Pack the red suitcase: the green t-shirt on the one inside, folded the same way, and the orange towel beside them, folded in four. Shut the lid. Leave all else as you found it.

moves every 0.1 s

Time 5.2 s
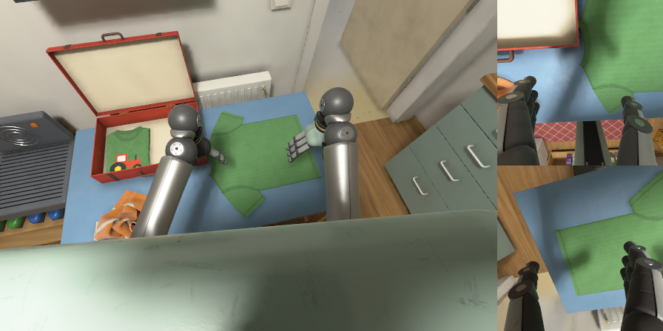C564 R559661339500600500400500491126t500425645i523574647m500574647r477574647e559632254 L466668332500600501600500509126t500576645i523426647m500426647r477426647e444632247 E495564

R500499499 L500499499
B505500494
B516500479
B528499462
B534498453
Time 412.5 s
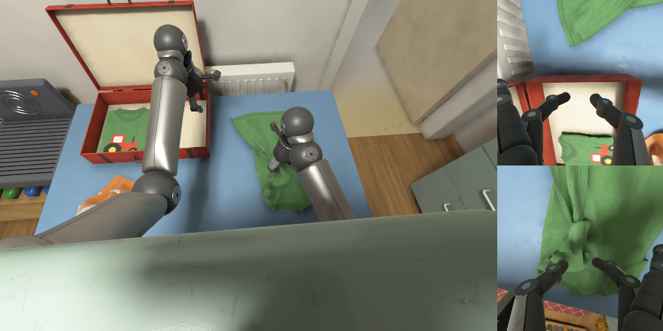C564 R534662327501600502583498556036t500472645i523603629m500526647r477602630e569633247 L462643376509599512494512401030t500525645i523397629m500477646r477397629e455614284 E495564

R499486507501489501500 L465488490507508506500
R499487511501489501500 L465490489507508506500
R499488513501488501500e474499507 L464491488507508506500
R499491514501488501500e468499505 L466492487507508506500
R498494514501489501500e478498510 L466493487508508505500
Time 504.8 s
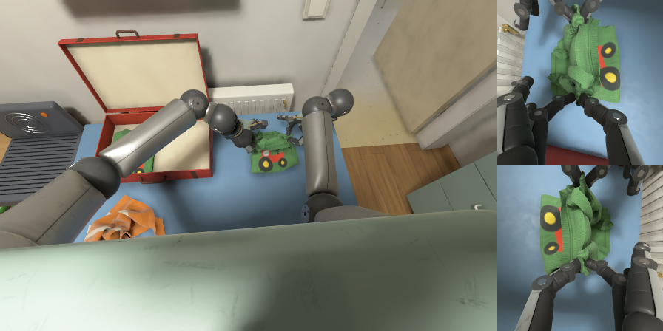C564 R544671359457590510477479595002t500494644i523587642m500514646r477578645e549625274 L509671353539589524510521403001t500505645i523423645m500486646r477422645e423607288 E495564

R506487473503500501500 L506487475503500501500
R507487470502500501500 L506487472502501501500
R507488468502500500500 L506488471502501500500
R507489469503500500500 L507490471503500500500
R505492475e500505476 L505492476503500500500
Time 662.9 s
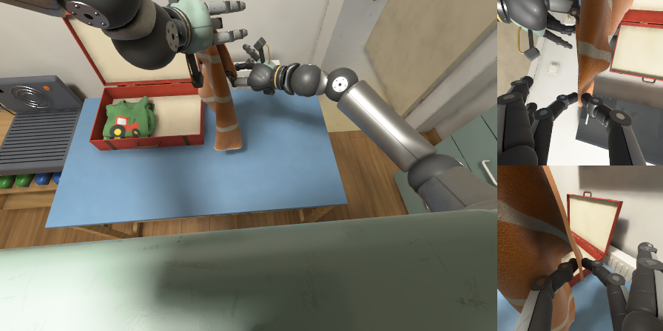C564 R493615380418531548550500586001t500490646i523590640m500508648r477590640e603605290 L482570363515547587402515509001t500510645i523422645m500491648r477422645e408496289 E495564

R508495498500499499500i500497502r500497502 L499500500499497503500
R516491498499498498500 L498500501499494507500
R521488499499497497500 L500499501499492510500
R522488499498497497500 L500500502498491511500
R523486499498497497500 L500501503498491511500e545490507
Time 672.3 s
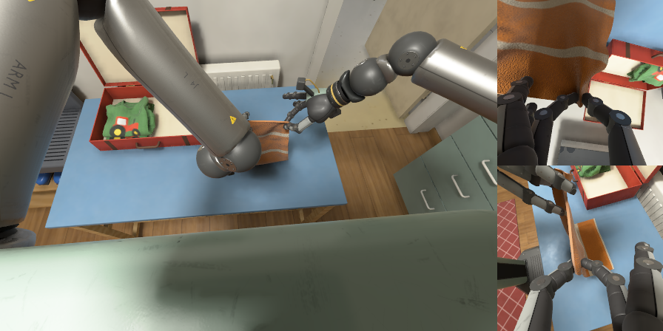C564 R535632345440580509514500599001t500490646i523587641m500508648r477587641e632568289 L485632340493564576402510482001t500510645i523422645m500491647r477422645e462525313 E495564

R500518477499500499500 L501518477497500500500
R501517478499500499500 L501517478497500500500
R501515479500500499500 L501516479
R501514480 L501515480498500500500
R501514482500500499500 L501514481497500500500
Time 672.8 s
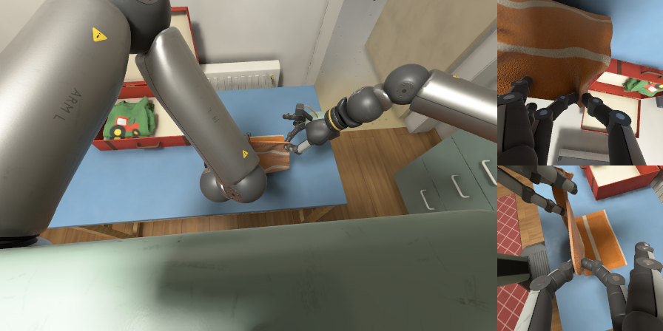C564 R535642333442581508514500599001t500490646i523587641m500508648r477587641e635570283 L487642329493568573402510482001t500510645i523422645m500491647r477422645e470535312 E495564

R501514483 L500513483e511511498
R500512485500500499500 L499512485498500499500e514509496
R501510487 L500510487498500499500
R500505492 L500506491
R499502496
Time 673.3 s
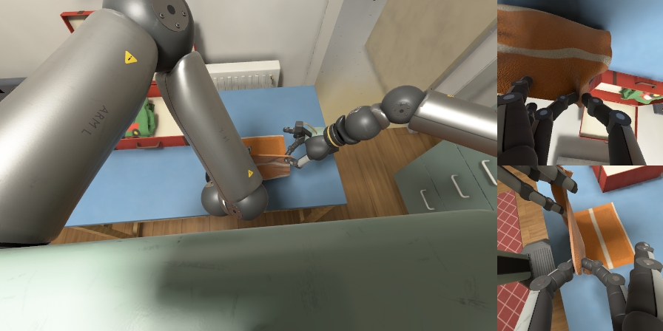C564 R536648327443582508514500599001t500490646i523587641m500508648r477587641e636571280 L487648322494571570402510481001t500510645i523422645m500491647r477422645e476540311 E495564

hold
hold
hold
hold
hold
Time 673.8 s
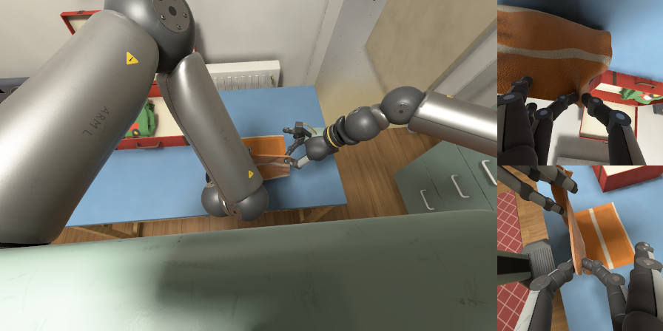C564 R536648327443582508514500599001t500490646i523587641m500508648r477587641e636571280 L487648322494571570402510481001t500510645i523422645m500491647r477422645e476540311 E495564

hold
hold
hold
hold
hold
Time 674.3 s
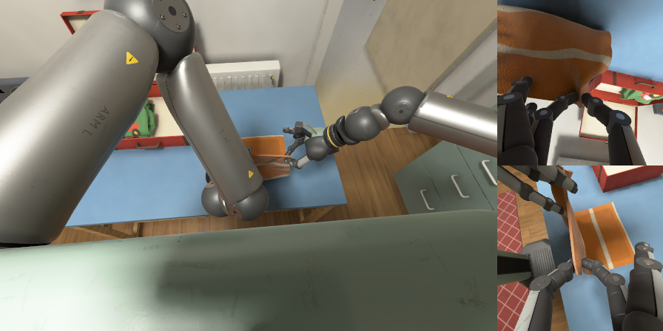C564 R536648327443582508514500599001t500490646i523587641m500508648r477587641e637571280 L487648322494571570402510481001t500510645i523422645m500491647r477422645e476540311 E495564

R500500504500499499500 L499501504498500500500
R500502510500499498500 L500502510496500500500
R500504514500499498500 L500504514496500500500
R501505516500499497500 L501505516495500499500e463498509
R502507517500499497500 L501506518494500499500e454504510
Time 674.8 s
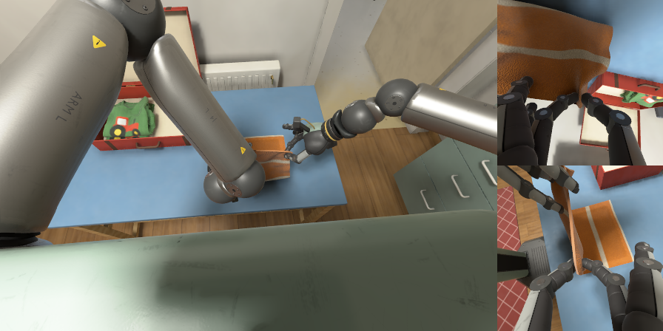C564 R537650332445583507512500599001t500490646i523587641m500508648r477587641e634573284 L488650327494575566402509481001t500510645i523422645m500491647r477422645e464538314 E495564

R501508519500499497500 L500508520494500499500e457503507
R501510521500499497500 L501510522493500499500e460507505
R501511524500499497500 L502511524492500499500e458512503
R501514528500498497500 L500514528490500499500e457517501
R500517531500498496500 L499517532489500499500e466517499
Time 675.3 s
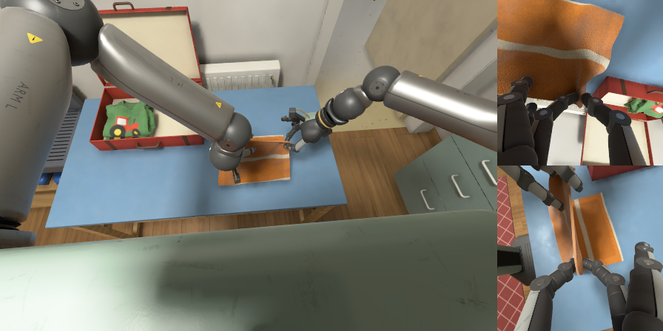C564 R538655344449586505510500599001t500490646i523587641m500508648r477587641e626576292 L489655339494583556402507479001t500510645i523422645m500491647r477422645e442543317 E495564

R500521533500498496500 L500521534488501498500e474520498
R501523534500498496500 L501523535487501498500e484524498
R501524531500498496500 L500524532487500498500
R501522528500498496500 L500522529487500499500
R501522522500498496500 L500522523489501499500
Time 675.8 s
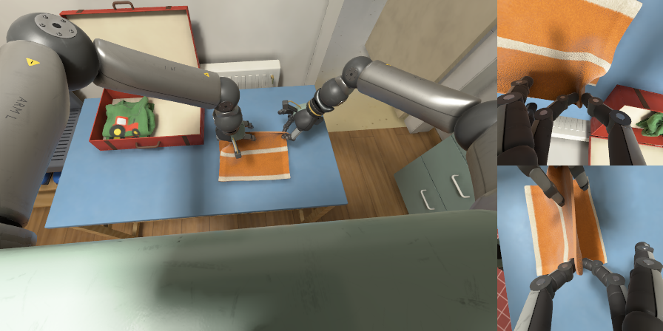C564 R539668361455589502506500600001t500490646i523587641m500508648r477587641e611580304 L490667357497594535403505478001t500510645i523422645m500491647r477422645e437554315 E495564

R500520518500498496500 L500521519491502499500e513523498
R499519515499498497500 L499520516492502499500e514526497
R499517514499498497500 L499519513493502500500
R500516511500498497500 L499517511493502500500
R500515508500498497500 L499515509494501500500
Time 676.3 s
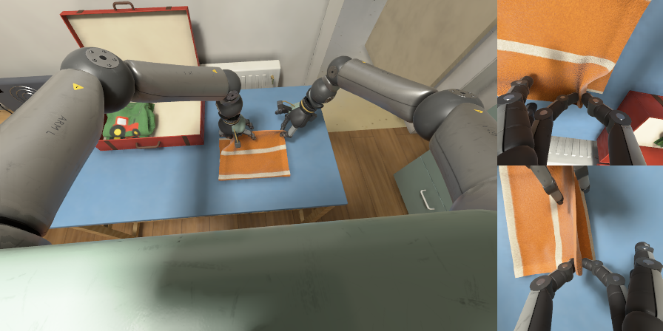C564 R539680372460592498501502600001t500490646i523587641m500508648r477587641e597582311 L490680367498599517402501481001t500510645i523422645m500491647r477422645e446565314 E495564

R500514506499499497500 L499513507495501500500
R499511504499499498500 L499511504495501500500
R499505502
L499501499
hold
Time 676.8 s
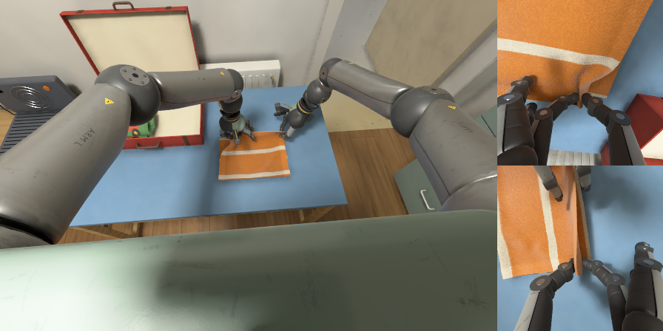C564 R539686374463593497500504600001t500490646i523587641m500508648r477587641e588583314 L490685370499599510402500482001t500510645i523422645m500491647r477422645e454571312 E495564

hold
hold
R499499498
R499500497
R500502495 L499500497
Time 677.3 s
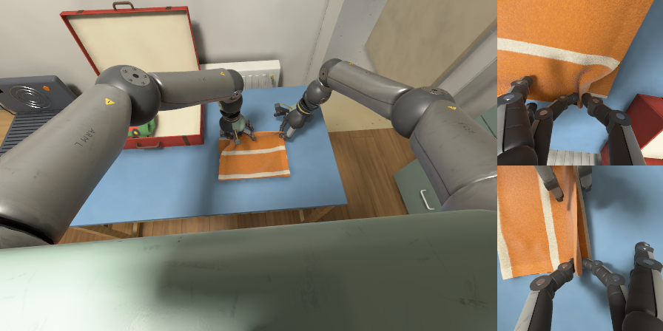C564 R539686374463593497500503600001t500490646i523587641m500508648r477587641e588584314 L490685370498599510402500482001t500510645i523422645m500491647r477422645e454571312 E495564

R500504493 L499500496
R500505493 L499500496
R500504494 L498500497
L499500497
hold
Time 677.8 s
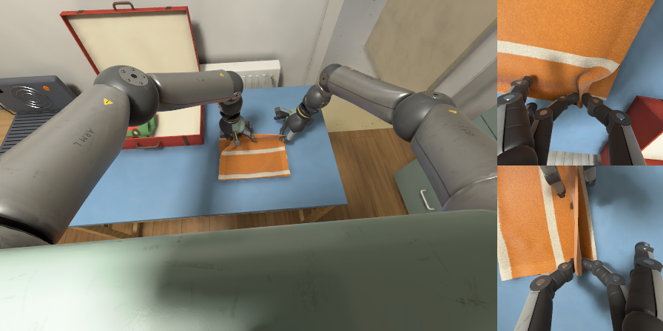C564 R539688372463593497500503600001t500490646i523587641m500508648r477587641e589585313 L490686369498599511402500482001t500510645i523422645m500491647r477422645e453571312 E495564

L499499498
hold
Rt500515492i500502499m500477488r500502499 Lt500487494i500498499m500521489r500498499
Rt500501497i500507495m500494495r500507495 Lt500501497i500489494m500505495r500488494
Rt500486499i500510492m500513499r500510492 Lt500516499i500484491m500485499r500482490
Rt500481499i500508494m500520499 Lt500521500i500481488m500478500r500486491
Rt500481499i500508494m500522500r500508494 Lt500521501i500484489m500477501r500488492
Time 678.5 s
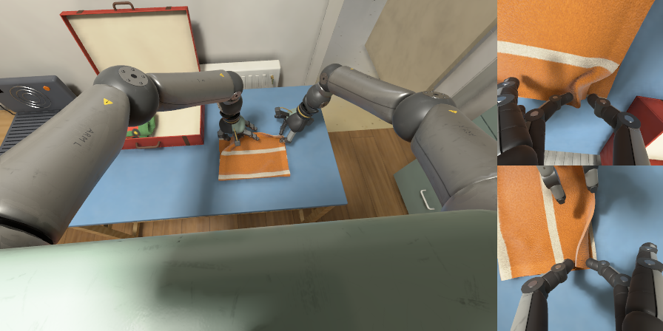C564 R539688372463593497500503600025t500478645i523594636m500520646r477593637e589585313 L490686369498599510402500482029t500524645i523405635m500477647r477407637e453571312 E495564

Rt500489500m500512500r500506495 Lt500512500m500487500r500491493
Rr500505496 Li500495496m500496500r500492494
Ri500504496r500505495
Ri500504496r500506495
hold
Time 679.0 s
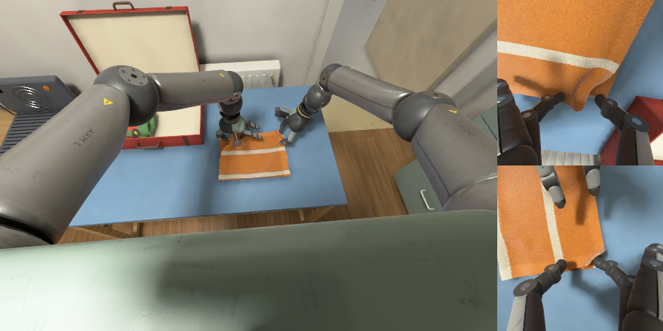C564 R539688372463593497500503600040t500470645i523598633m500528646r477602630e589585313 L490686369498599510402500482045t500532645i523397629m500469647r477398630e453571312 E495564

Ri500502498 Lr500499499
hold
hold
Ri500505495
hold
Lr500498498
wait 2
R503499500 L498502501500501499500t500497500m500504500
R507499501 L497504503499502499500t500495500m500505500r500498498
R510498501 L497505504499502500500m500505500
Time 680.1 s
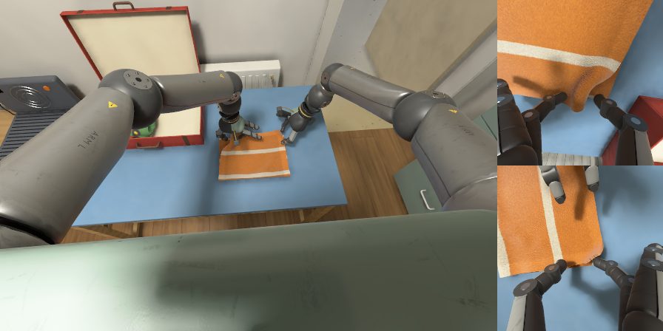C564 R541688373463593497500503600040t500470645i523598633m500528646r477603629e589585313 L490688370499600509401501484039t500530645i523397629m500473647r477399631e455572312 E495564

R511498500 L498505503t500495500m500505500
R513497498501500499500 L498503502500501500500t500495500m500505500r500498498
R515495496503500499500 L498501500500502500500t500495500m500505500
R515489494504500499500 Lt500495500m500505500e505508497
R515483491504500499500 Lt500496500m500505500
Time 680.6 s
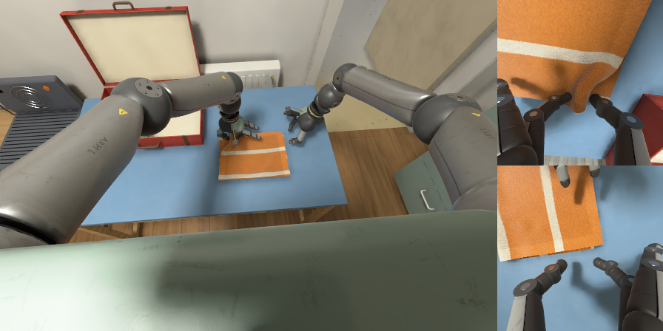C564 R549685372464593501500499600040t500470645i523598633m500528646r477603629e598584310 L489689371499600509401501486025t500523645i523397629m500480647r477400631e458575310 E495564

R513480490504500499500e530489489 Lt500496500m500505500
R511481490504500499500 Lt500496500m500505500
R506487494 Lt500496500m500505500
Lt500496500m500506500
Lt500496500m500506500
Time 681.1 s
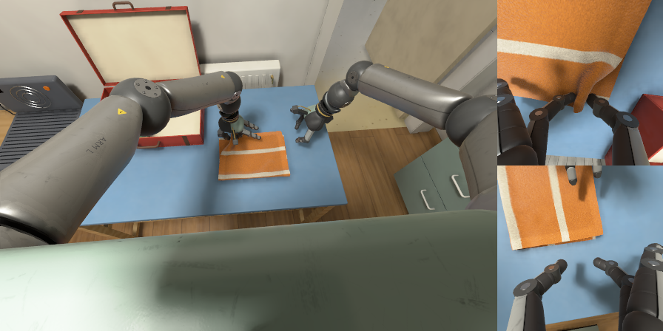C564 R553679369465593505500495600040t500470645i523598633m500528646r477603629e609579306 L489689371499600509401500486013t500518645i523397629m500487647r477400631e457575311 E495564

Lt500496500m500506499
R499499499500500499500 Lt500496500m500506499
Lt500495500m500506499
Lt500495500
Lt500494500m500506500
Lt500494499m500506499
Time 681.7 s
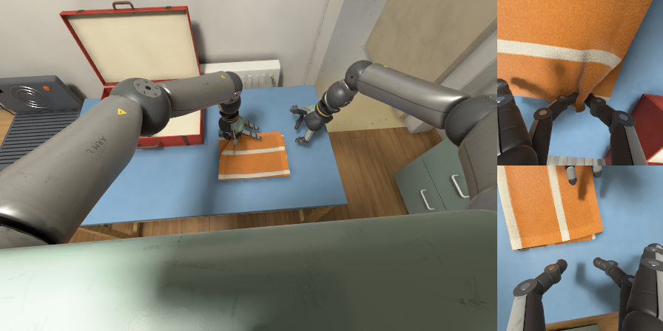C564 R553679369466594505500495600040t500470645i523598633m500528646r477603629e609579306 L489689371499600509401500486005t500514646i523397629m500491648r477400631e457575310 E495564

Lt500493499m500508499
Lt500494497m500509496r500498498
Lt500490496i500503502m500515493r500501500
Lt500486493i500507505m500521489r500504503
Li500506505r500506504
Lt500486494i500506505r500505504
Li500507505r500503502
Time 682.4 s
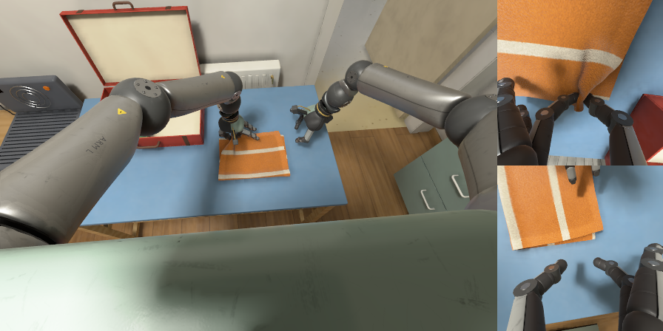C564 R553679369466594505500495600040t500470645i523598633m500528646r477603629e609579306 L489689371499600509401500486003t500513645i523403634m500492648r477409638e457575310 E495564

hold
Li500507504r500501500
Li500507504r500502501
L499498497i500507504r500504503
Li500507504r500506503
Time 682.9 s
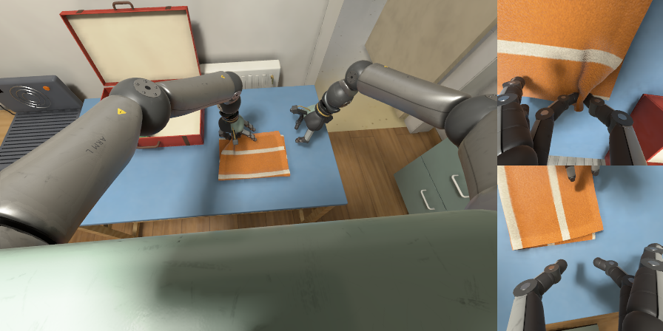C564 R553679369466594505500495600040t500470645i523598633m500528646r477603629e609579306 L489689371499600509401500486003t500513646i523414641m500492648r477412640e457575310 E495564

L498498498i500507504r500503502
Li500506503
Lr500501501
Lr500501500
L499496498r500499499
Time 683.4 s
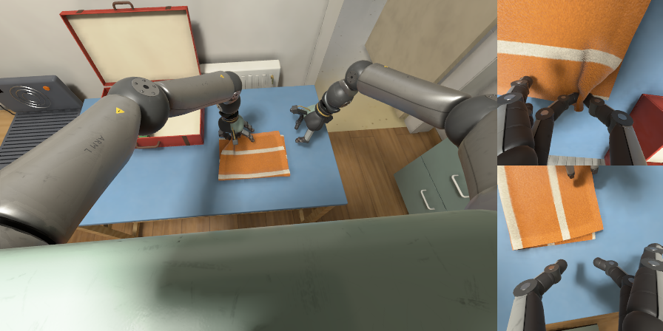C564 R553679369466594505500495600040t500470645i523598633m500528646r477603629e609579306 L489689371499600509401500486003t500513646i523422645m500492648r477417643e457575311 E495564

L499492498r500499499
L498488498r500502501
L497486498
L497487498
L498488499r500502501
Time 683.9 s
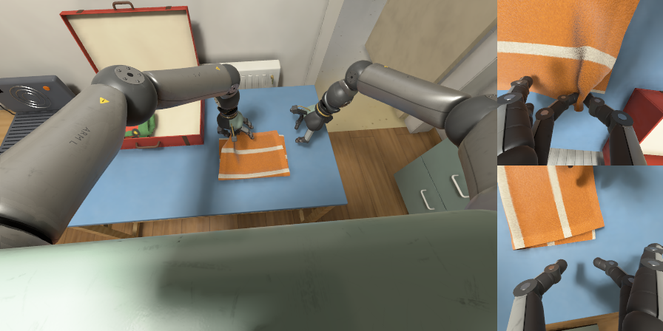C564 R553679369466594505500495600040t500470645i523598633m500528646r477603629e609579306 L488683371499600509401500486003t500513646i523422645m500492648r477418644e452571312 E495564

L499492498
hold
Lr500501500
hold
Lr500501500
R496499503501500500500 Lr500503501
R492499510502500500500
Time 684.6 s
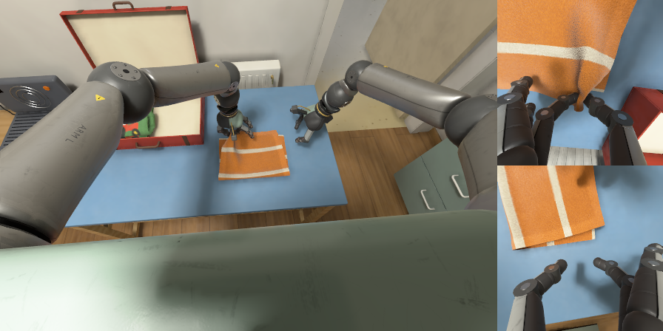C564 R553679370466594505500494600040t500470645i523598633m500528646r477603629e609580306 L488682371499600509401500486003t500513646i523422645m500492648r477421644e451570313 E495564

R487500516503500499500
R484502518503500499500 L498499499
R482504519503500499500
R481505521504500498500
R479506520505500498500
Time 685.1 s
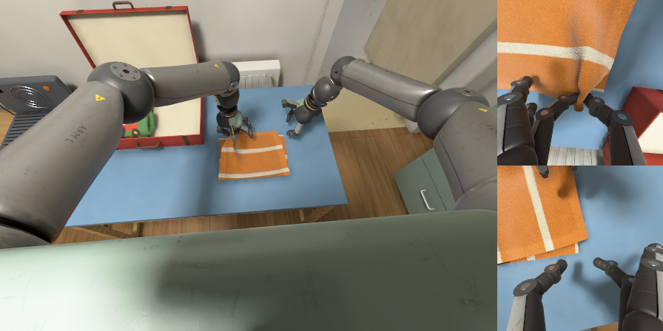C564 R545681379467594509500490600040t500470645i523598633m500528646r477603629e597581312 L488682371499600509401500486003t500513646i523422645m500492648r477422645e451570313 E495564

R479508518505501498500
R480510515505501498500
R481512512505500498500
R483512509504500498500
R485510506503501499500
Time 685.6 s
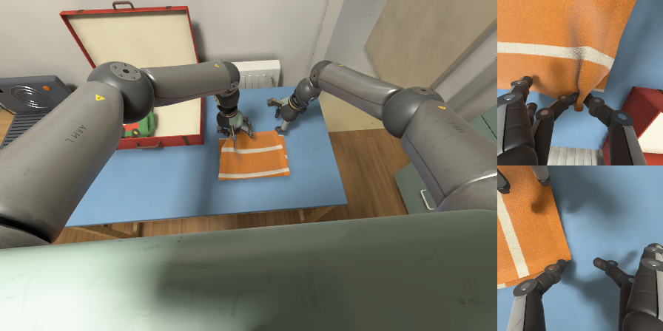C564 R534687389470594518499481598040t500470645i523598633m500528646r477603629e583585315 L488682371499600509401500486003t500513646i523422645m500492648r477422645e452570313 E495564

R490506503
R497502500502500499500
R500499499
R500499498500500500500
hold
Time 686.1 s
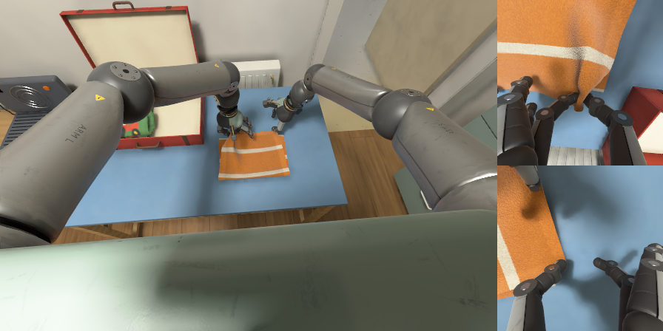C564 R532689390471594520500479598040t500470645i523598633m500528646r477603629e579586315 L488682371499600509401500486003t500513646i523422645m500492648r477422645e451570313 E495564

hold
R499502498
R499506498
R499508498
R500506499
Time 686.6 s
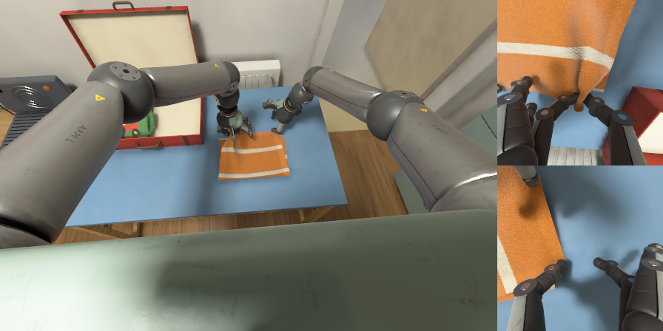C564 R532692390471594519500480598040t500470645i523598633m500528646r477603629e577587315 L488682371499600509401500486003t500513646i523422645m500492648r477422645e452570313 E495564

R500503499
hold
hold
R501500498 L500501498499500500500
R503500497 L500503498
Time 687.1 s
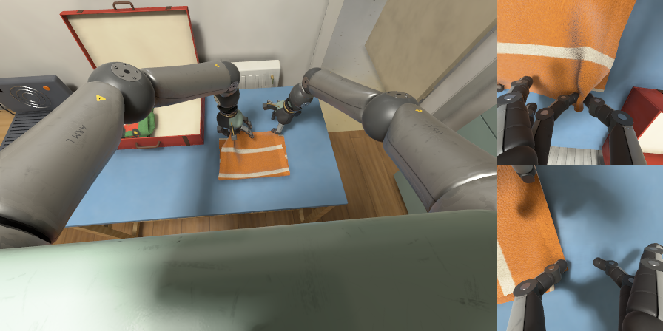C564 R532693391471594519500480598040t500470645i523598633m500528646r477603629e576587315 L488682371499600509401500486003t500513646i523422645m500492648r477422645e452570313 E495564

R505500497 L501504497
R507500497 L501505497
R507500496 L503506496499500500500
R507500496 L504506497
R508500496 L504506497499500500500
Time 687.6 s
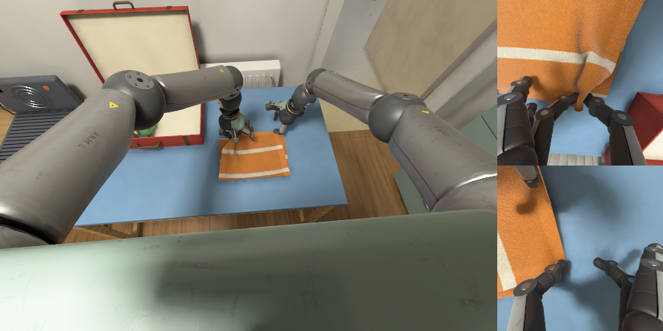C564 R535693390470594519500480598040t500471645i523598633m500528646r477603629e579588315 L490685370499600507401500486003t500513646i523422645m500492648r477422645e456573311 E495564

R508500496 L504507497
R507500495 L506508497499499500500
R507500496t500498500 L507506498
R506500496 L507506497
R504500496 L505504497
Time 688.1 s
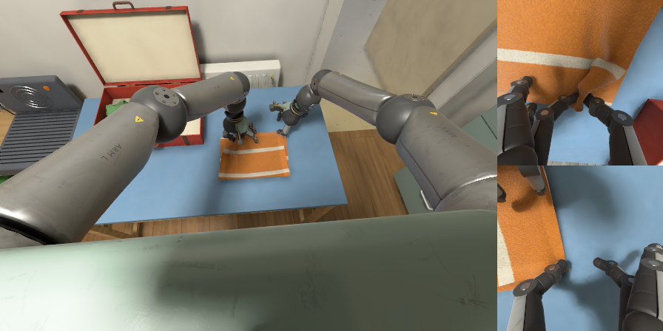C564 R538693389470594520500479598040t500471645i523598633m500528646r477603629e583588314 L493690370499600506401500486003t500513646i523422645m500492648r477422645e466578308 E495564

L503502497
R501499498
Rt500498501
L497498497500500500500
Rt500498501 L498498497
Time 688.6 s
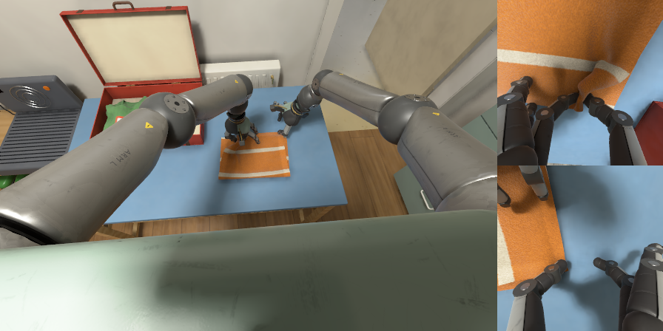C564 R539693389471594520500480598040t500471645i523598633m500528646r477603629e583588313 L494691370499600506401500486003t500513646i523422645m500492648r477422645e468580307 E495564

hold
hold
hold
R500500498
L498498497
Rt500497500 L498498496
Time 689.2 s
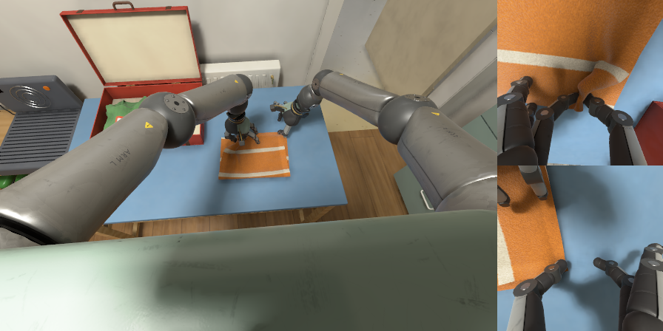C564 R539693389471594520500480598040t500471645i523598633m500528646r477603629e583588314 L494691370499600506401500486003t500513646i523422645m500492648r477422645e468580307 E495564

hold
hold
Rt500498501
hold
L499495497
L498489497501500500500
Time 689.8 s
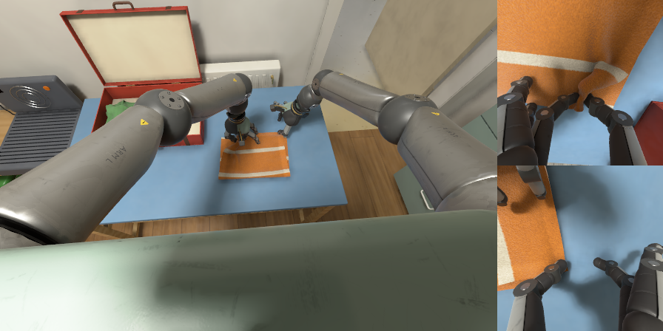C564 R539693389470594520500480598040t500470645i523598633m500528646r477603629e583588314 L494690369499600505401500486003t500513646i523422645m500492648r477422645e467579307 E495564

L498482497502500500500
L498478496503500500500
L499477495504500500500
L501477494507500500500
L503478494508500501500
